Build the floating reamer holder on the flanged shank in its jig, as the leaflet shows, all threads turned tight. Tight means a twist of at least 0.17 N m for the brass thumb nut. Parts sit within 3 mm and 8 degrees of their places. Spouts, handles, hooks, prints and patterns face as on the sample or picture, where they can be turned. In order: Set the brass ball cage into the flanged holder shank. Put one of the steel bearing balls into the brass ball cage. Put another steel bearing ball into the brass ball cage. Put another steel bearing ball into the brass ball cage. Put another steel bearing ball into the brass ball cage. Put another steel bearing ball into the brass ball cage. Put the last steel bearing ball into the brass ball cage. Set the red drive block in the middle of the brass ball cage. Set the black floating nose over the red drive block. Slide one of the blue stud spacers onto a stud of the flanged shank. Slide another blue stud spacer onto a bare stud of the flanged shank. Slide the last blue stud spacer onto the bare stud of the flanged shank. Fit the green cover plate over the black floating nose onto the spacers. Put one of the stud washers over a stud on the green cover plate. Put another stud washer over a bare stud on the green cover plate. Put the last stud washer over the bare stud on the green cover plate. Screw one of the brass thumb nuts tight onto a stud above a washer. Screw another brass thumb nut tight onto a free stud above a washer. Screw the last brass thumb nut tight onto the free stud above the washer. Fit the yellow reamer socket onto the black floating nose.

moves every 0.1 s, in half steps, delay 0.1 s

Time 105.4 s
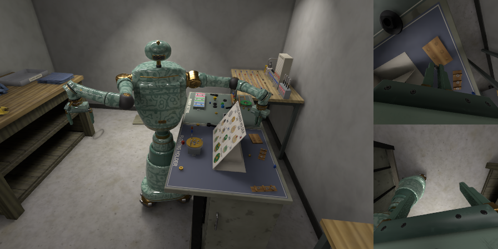C531 R342656507499600501401499485110e413619507 L621677547500600500567500426010e587628612

L452412452
L449414457500498500500
L445414460
L441416462499498502500
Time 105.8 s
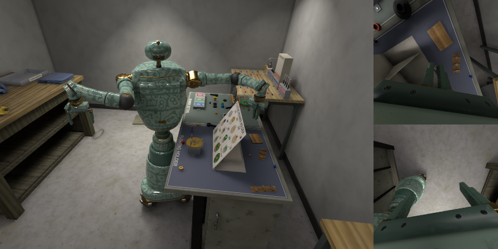C531 R342656507499600501401499485110e413619507 L608656536501600500568500427010e589614604

L436418466499496502500
L429426470
L420432472
L411448476499498502500
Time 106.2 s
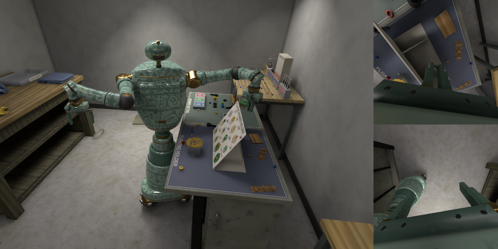C531 R342656507499600501401499485110e413619507 L595642530501600500569500428010e588605600

L403466477499496502500e490460479
L397486479e489464474
L395504478e488468471
L396522476501502503500e487472465
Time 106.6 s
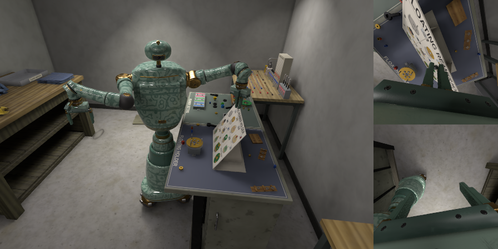C531 R342656507499600501401499485110e414619507 L571636524501600500571499429010e584593594

L400534474e487476458
L403544473499502502500e485480452
L406550472e482482448
L410558473e479488441
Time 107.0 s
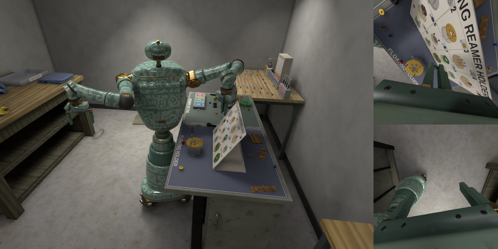C531 R342656507499600501401499485110e414619507 L550645519501600501570500428010e581588583

L413562472e477494435
L415566473498502503500
L419568474
L421572475
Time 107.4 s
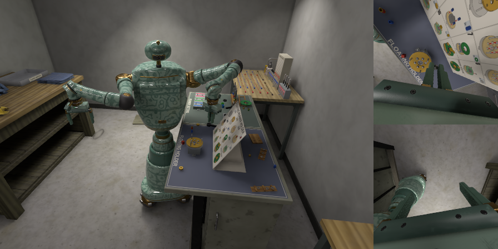C531 R342656507499600501401499485110e414619507 L532659513500600501569501428010e574586568

L424574477497502501500
L438576481e469528434
L458572487
L480558494
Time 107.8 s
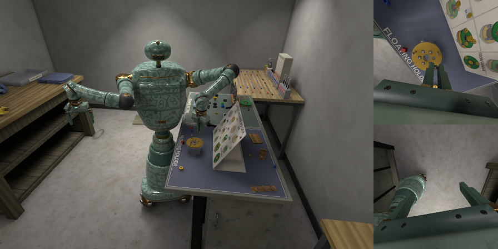C531 R342656507499600501401499485110e413619507 L518675509501600501569500427010e566590554

L495538497
L500518500
L500506500
hold
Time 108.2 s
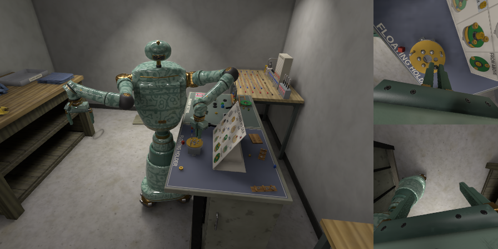C531 R342656507499600501401499485110e413619507 L517680509500600500569500427010e566593551

hold
L500510500
L500522500
L500534500
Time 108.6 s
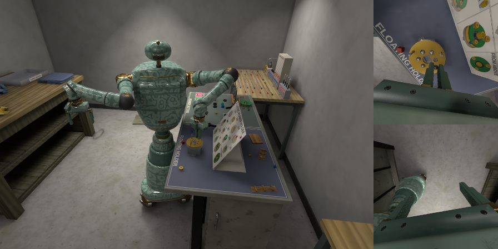C531 R342656507499600501401499485110e413619507 L518682509500600500569500427010e566594551

L500538500
L500534500
L499526502
L501518503
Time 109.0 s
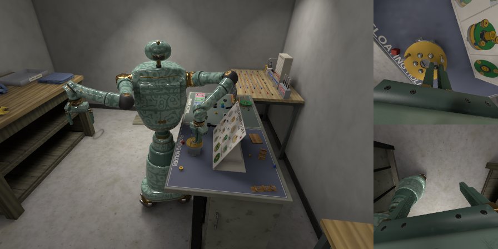C531 R342656507499600501401499485110e413619507 L518690508500600500569500427010e565598548

L499512502
L500506500
Le503510499
hold
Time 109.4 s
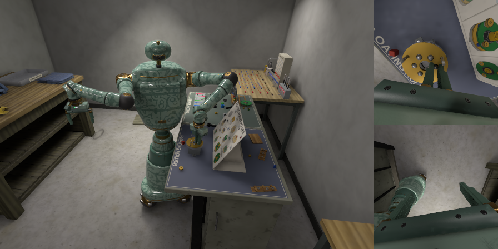C531 R342656507499600501401499485110e413619507 L517691508500600500569500427010e565599548

hold
L502502501500500500510
L502502501500500500508
L503502499
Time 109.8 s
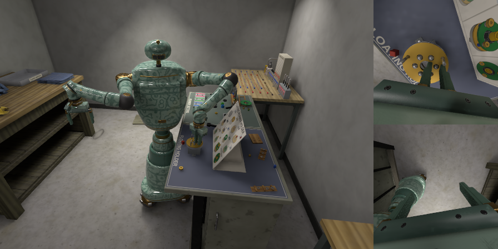C531 R342656507499600501401500485110e413619507 L517691509500600500569500427019e565600548

hold
L500500500
L500494500
L500484500
